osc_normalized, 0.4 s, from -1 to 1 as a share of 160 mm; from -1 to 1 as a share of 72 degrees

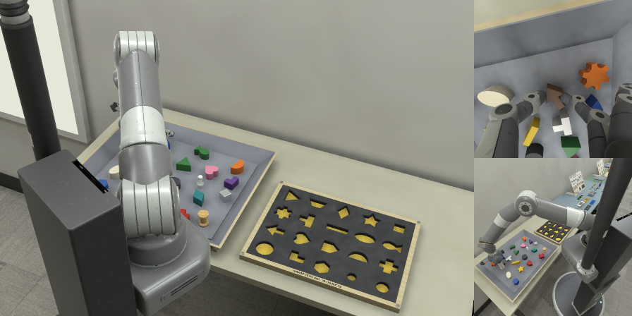R 389 582 846, 3 0 -100, 98 19 3, 25, tips 0 -24 176, 30 121 161, 0 24 178, -30 121 161. Base. Camera -369 -734 2042, 52 57 -64, 75 -66 2

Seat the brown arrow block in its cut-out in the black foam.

[0.001, -0.006, 0.093, 0.000, 0.000, 0.000, 0.89, 0.000, 0.008, -0.011, 0.000, -0.059, 0.051, 0.000, -0.025, -0.016, 0.000, -0.059, 0.051, 0.000, 0.000, 0.000]
